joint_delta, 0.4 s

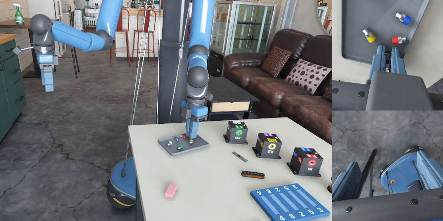R joints 2 16 95 1 -108 -150, 537 -230 148, 5 1 -100, -53 -85 -4, 94. L joints 21 -7 100 0 -93 -49, 375 326 21, 0 0 -100, -47 -88 0, 11. Torso joints 765. Base. Camera 1153 594 463, -83 -40 -40, -46 89 6

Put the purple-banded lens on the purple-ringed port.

L497501492500506454515 B500500500
